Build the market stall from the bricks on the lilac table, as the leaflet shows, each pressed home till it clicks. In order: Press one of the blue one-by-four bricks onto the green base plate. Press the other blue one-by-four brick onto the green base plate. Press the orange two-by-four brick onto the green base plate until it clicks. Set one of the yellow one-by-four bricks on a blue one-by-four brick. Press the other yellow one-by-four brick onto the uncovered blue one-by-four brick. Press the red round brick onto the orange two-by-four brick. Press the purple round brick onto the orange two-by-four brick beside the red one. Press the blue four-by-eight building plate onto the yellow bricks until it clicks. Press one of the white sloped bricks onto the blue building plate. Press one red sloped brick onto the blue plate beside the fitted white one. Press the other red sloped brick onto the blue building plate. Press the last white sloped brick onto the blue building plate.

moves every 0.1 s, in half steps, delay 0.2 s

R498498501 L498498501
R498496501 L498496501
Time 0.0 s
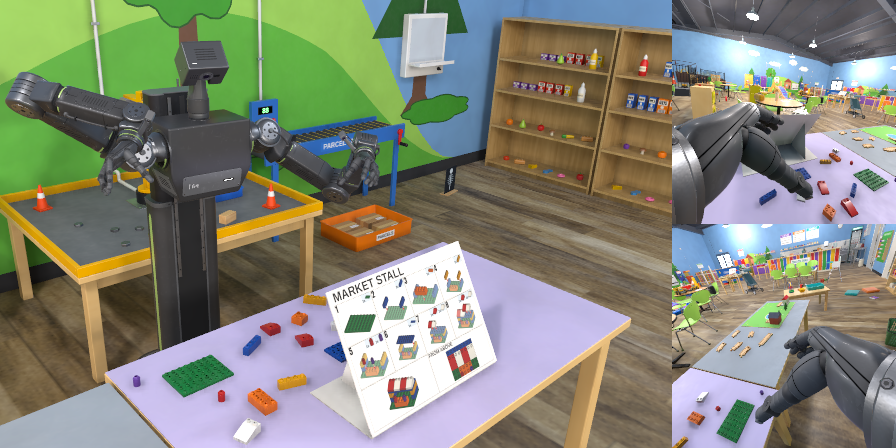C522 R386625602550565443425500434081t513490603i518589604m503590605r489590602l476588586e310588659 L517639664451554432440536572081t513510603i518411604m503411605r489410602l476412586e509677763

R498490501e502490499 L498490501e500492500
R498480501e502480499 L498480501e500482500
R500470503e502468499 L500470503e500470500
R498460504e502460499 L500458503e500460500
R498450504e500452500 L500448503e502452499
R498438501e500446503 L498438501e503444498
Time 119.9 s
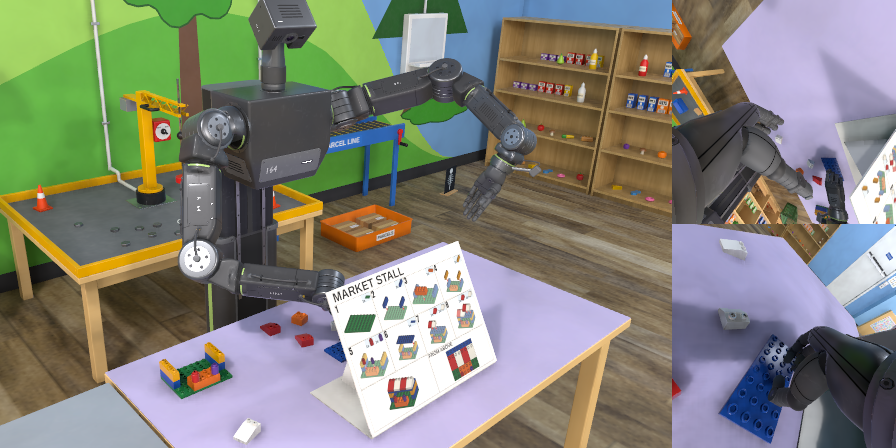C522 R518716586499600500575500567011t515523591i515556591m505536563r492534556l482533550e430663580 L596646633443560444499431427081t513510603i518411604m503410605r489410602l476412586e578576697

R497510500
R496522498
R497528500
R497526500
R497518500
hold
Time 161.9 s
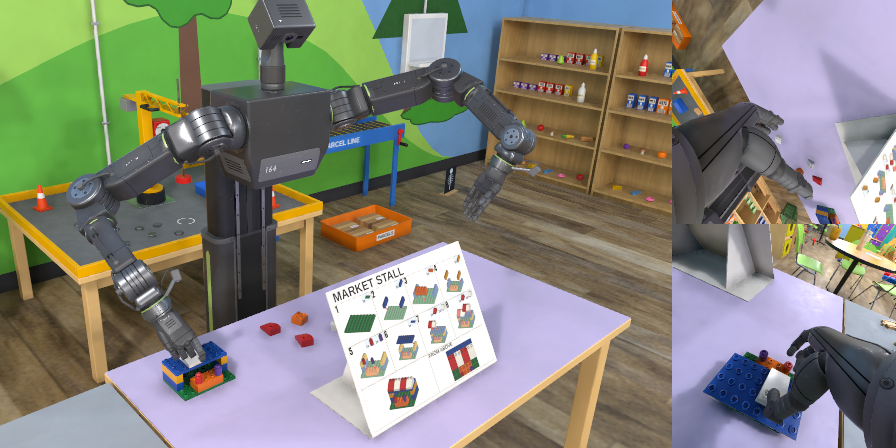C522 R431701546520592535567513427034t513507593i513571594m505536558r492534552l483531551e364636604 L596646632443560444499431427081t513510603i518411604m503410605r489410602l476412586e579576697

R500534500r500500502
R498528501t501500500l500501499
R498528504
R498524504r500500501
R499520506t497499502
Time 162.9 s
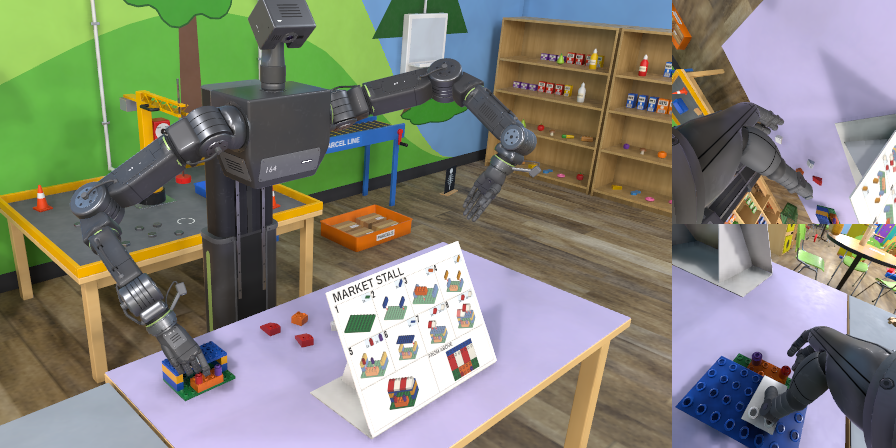C522 R433707542519591536567514427034t517507592i512572594m505536562r492534555l482533550e367639599 L596647633443560444499431427081t513510603i518411604m503410605r489410602l476412586e579576697

R500518500
R500522503
R498524504
R498524504
R498520504
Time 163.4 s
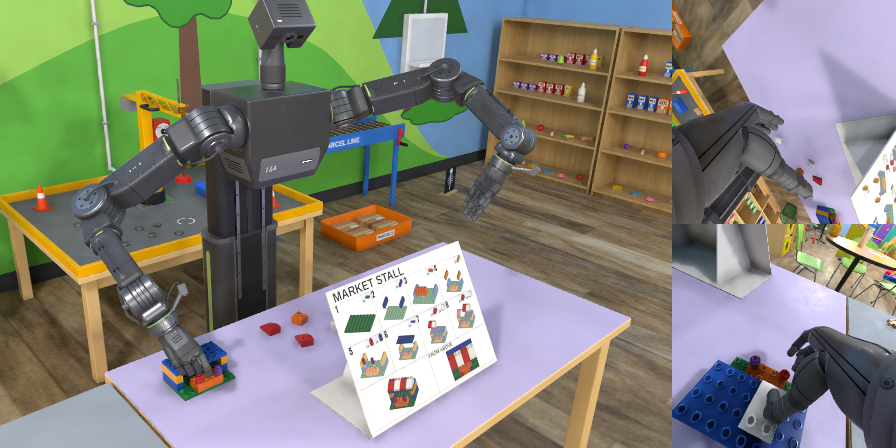C522 R434707541520592535567513427034t514507592i512572594m505536562r492534555l482533550e368640598 L596646633443560444499431428081t513510603i518411604m503410605r489410602l476412586e579576697

R500508503t494500502
R503496500t494500502
R506484498
R505476496
R503478498
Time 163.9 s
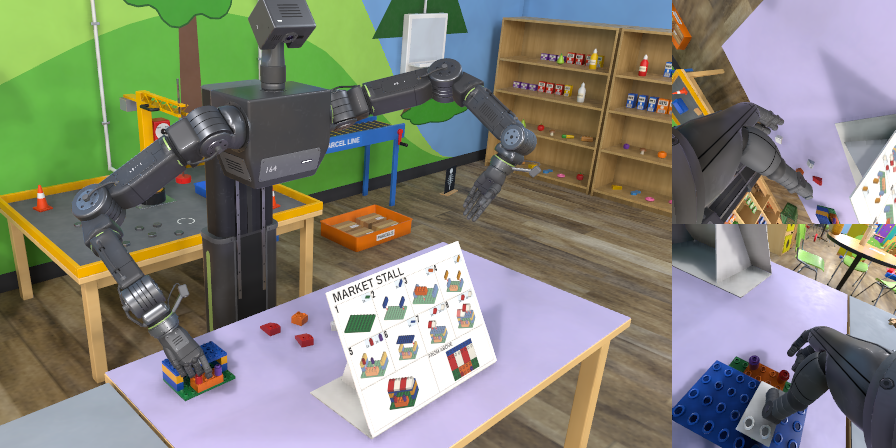C522 R434707541519592536567514427035t515507593i512572594m505536562r492534555l482533550e368640598 L596647633443560444499431427081t513510603i518411604m503410605r489410602l476412586e579576697

Rt501500500
Rt502500499
hold
Rt502500499
hold
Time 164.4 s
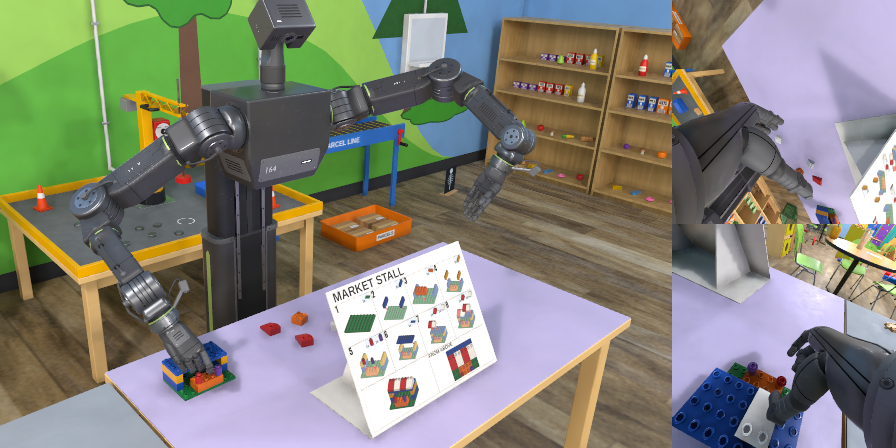C522 R435704540520592535567513427035t511507594i512572594m505536562r492534555l482533550e367639598 L596646632443560444499431427081t513510603i518411604m503410605r489410602l476412586e579576697

R500496503
R500492503
R500474503500498500500
R501450504
R507438513500488500500
R517440527499476498500
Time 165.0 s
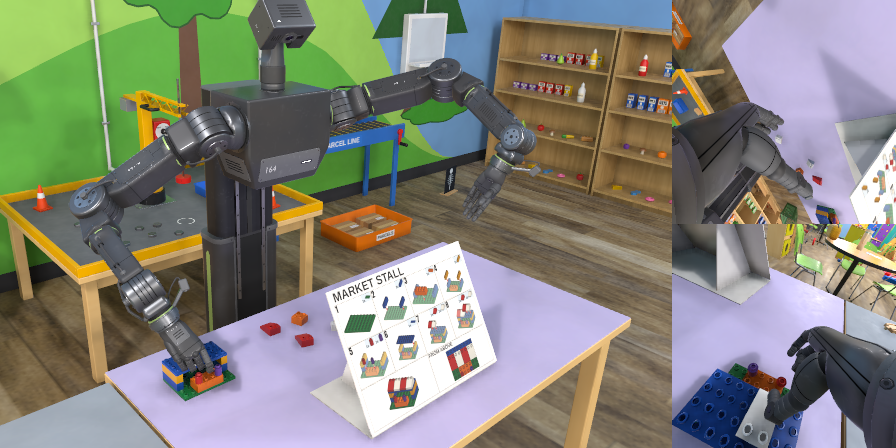C522 R435703540520592535567513427034t513507593i512572594m505536562r492534555l482533550e367639598 L596646632443560444499431427081t513510603i518411604m503410605r489410602l476412586e579576697

R525454538499464498500
R531472547500456497500
R534484550500452497500
R534490550500452497500e507486468
R532492551500452497500
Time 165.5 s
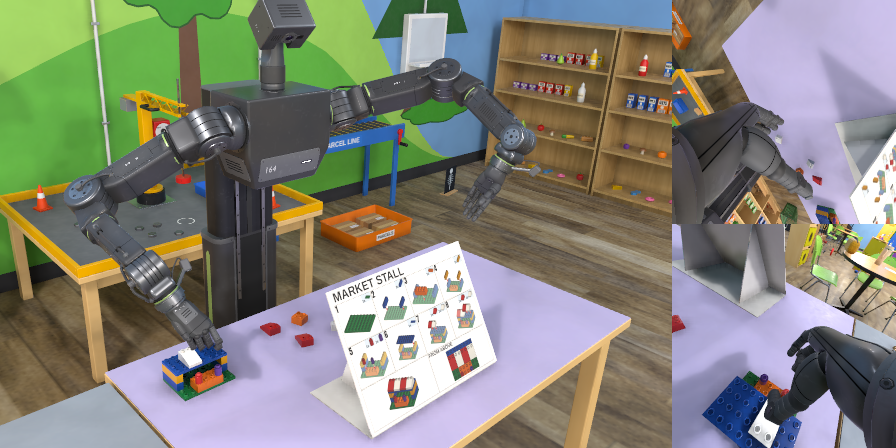C522 R439693546515592537579512439034t513507593i512572594m505536562r492534555l482533550e365634596 L596646632443560444499431427081t513510603i518411604m503410605r489410602l476412586e579576697

R532494551500452497500
R533494553500452497500
R535494551502452499500
R535492551502452499500
R535492551500452497500
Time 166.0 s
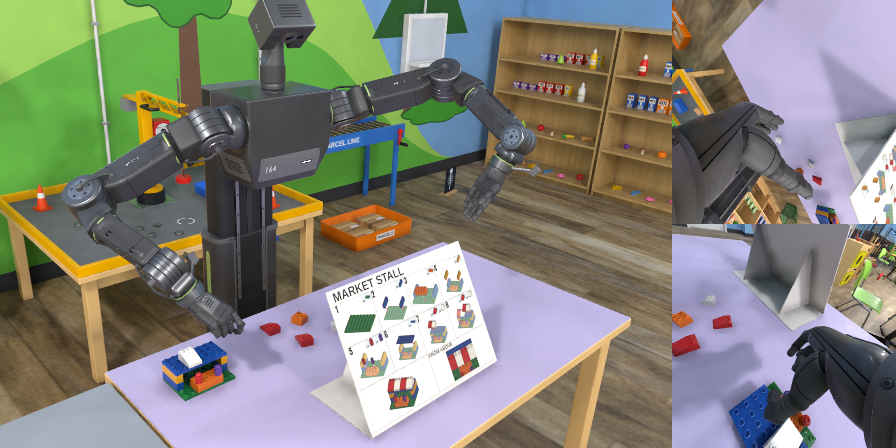C522 R446691556503592540595511469034t513507593i512572594m505536562r492534555l482533550e367632590 L596646632443560444499431427081t513510603i518411604m503410605r489410602l476412586e579576697

R532494551500452497500
R531494549500452497500
R531494547500452497500
R533494545500452497500e539516465
R534496544502452499500e543516461
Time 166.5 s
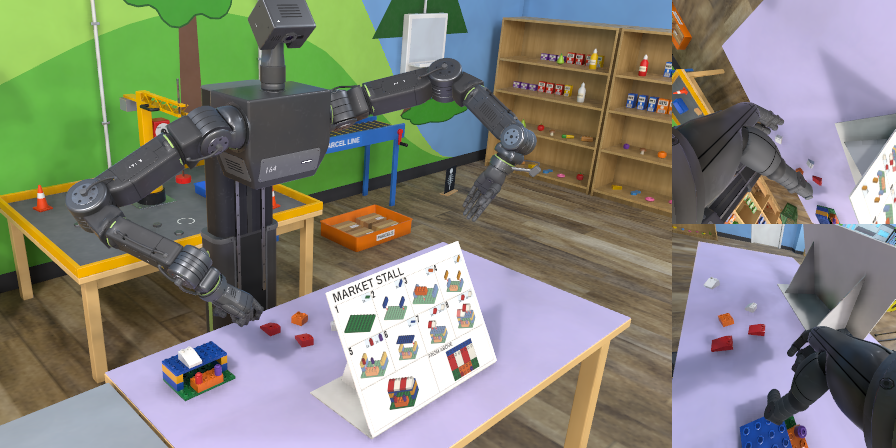C522 R452690566490591539599510503034t513507593i512572594m505536562r492534555l482533550e371632582 L596646632443560444499431427081t513510603i518411604m503410605r489410602l476412586e579576697

R533496543502454499500e545514460
R531498539502454499500e549516462
R530498538500454497500e551518465
R530498535500452497500e555522467
R530500535502452499500e559524469
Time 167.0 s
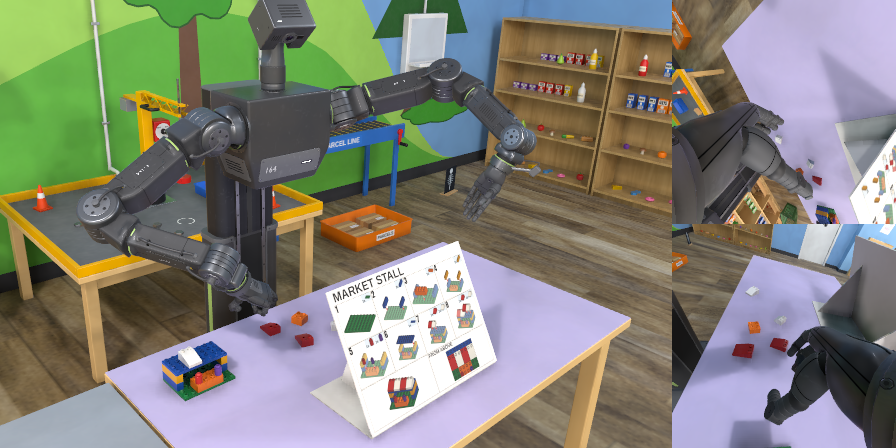C522 R459690574478591534593509536034t513507593i512572594m505536562r492534555l482533550e380635574 L596646632443560444499431427081t513510603i518411604m503410605r489410602l476412586e578576697

R529500533502452499500e563518467
R531502532502452499500e565508463
R531502529502454499500e567496456
R530502528502454499500e571484451
R528502524502452499500e574476449
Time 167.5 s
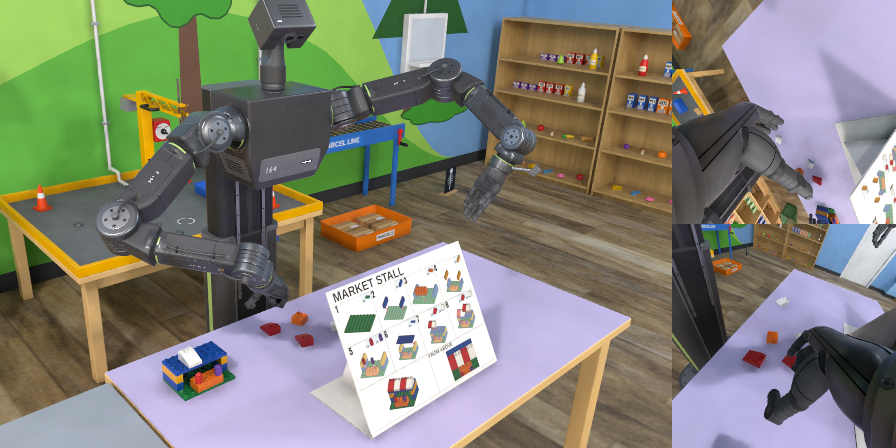C522 R465690581468591526575508566034t513507593i512572594m505536562r492534555l482533550e392639568 L596646632443560444499431427081t513510603i518411604m503410605r489410602l476412586e578576697

R526504523502452499500e578472451
R527504520502452499500e583470455
R526504518502454499500e587470460
R526506516500454500500e589468463
R526506516500454500500e591468469
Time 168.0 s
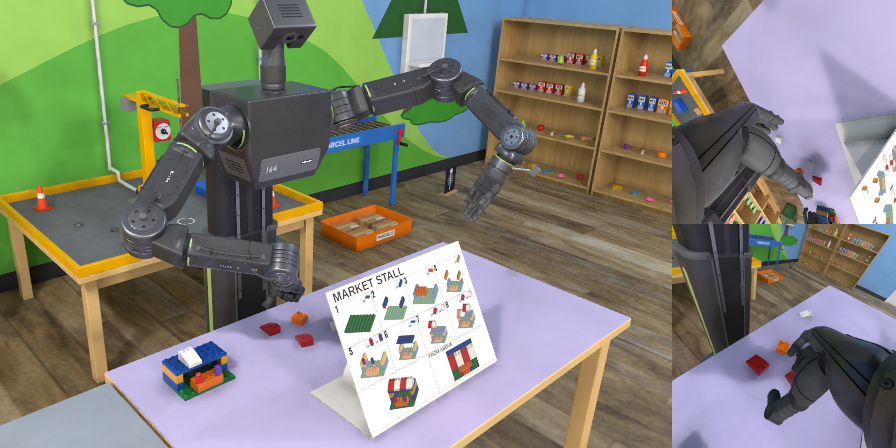C522 R472691586461591514546506589034t513507593i512572594m505536562r492534555l482533550e410633556 L596646632443560444499431427081t513510603i518411604m503410605r489410602l476412586e579576697

R525506514500452500500e593468475
R525506514500452500500e595466481
R525508514501452502500e597468487
R524508512501452502500e597466491
R524508512501454502500e596464497
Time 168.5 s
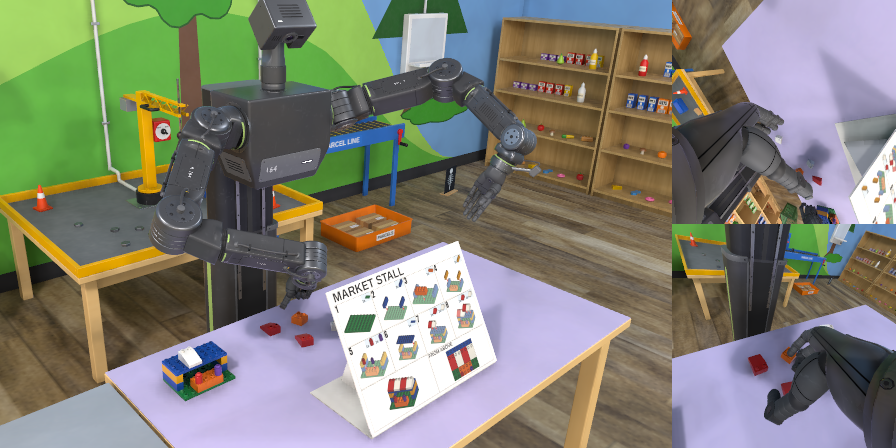C522 R477693588459591502517505598034t513507593i512572594m505536562r492534555l482533550e425628551 L596646632443560444499431427081t513510603i518411604m503410605r489410602l476412586e578576697

R525510511502454499500e597466504
R525514511502454499500e594470511
R524518512500452500500e594474518
R524528512500454500500e593486526
R521542512500458500500e588496533
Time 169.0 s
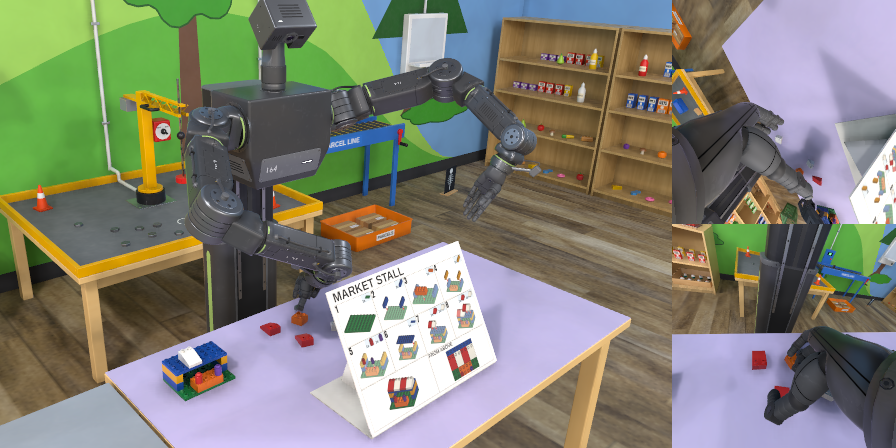C522 R482695590459591490483504599034t513507593i512572594m505536562r492534555l482533550e445622551 L596646632443560444499431427081t513510603i518411604m503410605r489410602l476412586e578576697

R516554508500468500500e575508535
R509560506e558514532
R502562503e542512527
R498564501e533520525
R497562500e522526524
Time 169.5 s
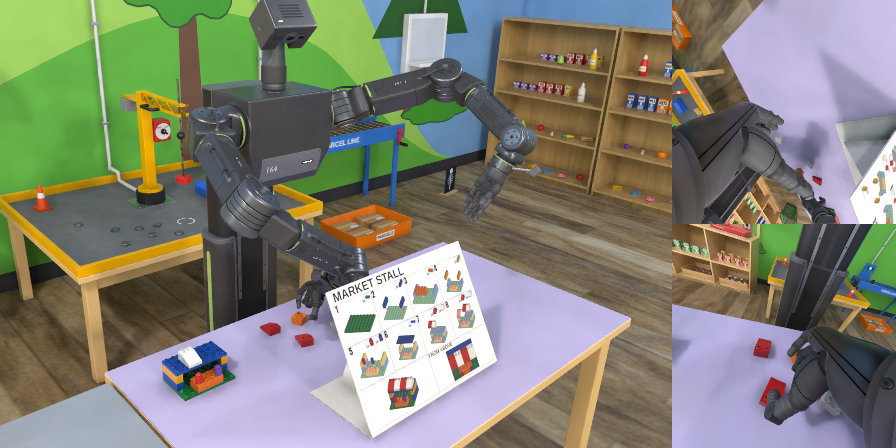C522 R487704592463590480458503591034t513507593i512572594m505536562r492534555l482533550e461621557 L596646633443560444499431427081t513510603i518411604m503410605r489410602l476412586e578576697

R497558500
R498544501
R497526500
hold
hold
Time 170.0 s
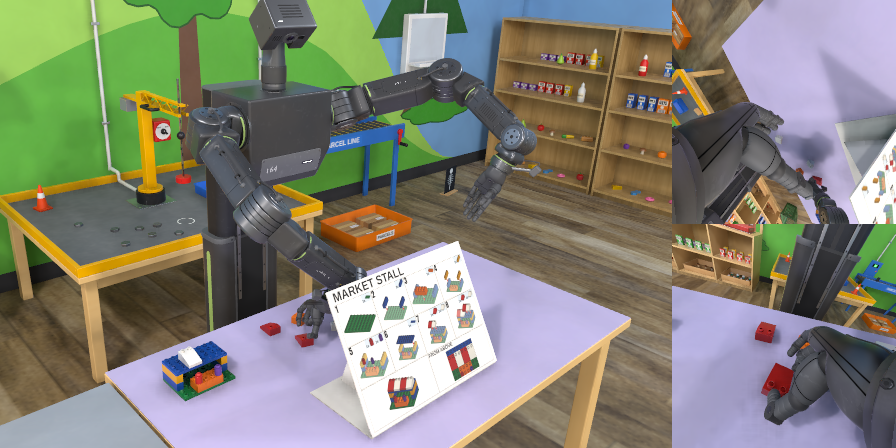C522 R487716592463590479457503590034t513507593i512572594m505536562r492534555l482533550e466626561 L596646633443560444499431427081t513510603i518411604m503410605r489410602l476412586e578576697

hold
hold
R499510498
R499522498
R499528498
R499526498
